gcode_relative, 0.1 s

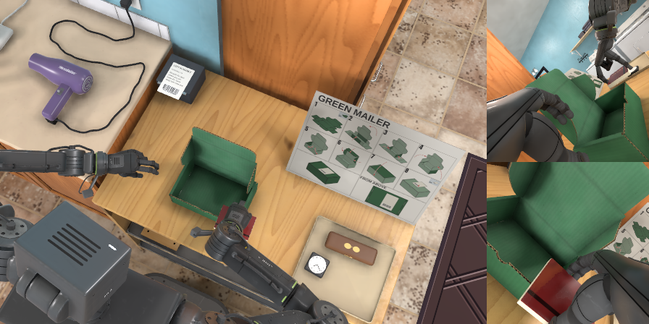R 383 -111 893, 0 0 -100, 100 5 0, 64, tips 12 1 106, 20 77 106, 5 78 105, -9 36 47, -18 35 43. L 401 157 935, 29 -49 -82, -41 71 -57, 46, tips 12 -10 105, 20 -68 105, 6 -69 106, -8 -34 55, -18 -33 50. Base. Camera 86 -252 2230, 33 13 -94, 41 -91 2

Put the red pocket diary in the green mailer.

T1 G91 G1 X8.7 Y10.0 Z-1.2 A0.0 B0.0 C0.0 S49.1
T2 G91 G1 X0.1 Y0.4 Z-0.1
